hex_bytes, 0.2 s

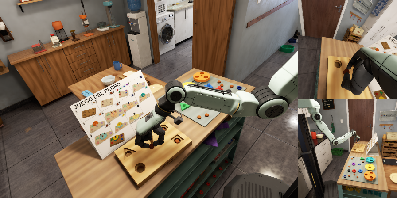R -68 576 440, 2 99 -12, -100 1 -8, 6, tips 22 37 129, 24 72 130, 8 52 82, -13 50 73. Base. Camera 1590, -8 59 80, 99 13 0

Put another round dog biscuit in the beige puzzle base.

91C9D991280B8177D1F99800800800800800800800800800800800800800800800
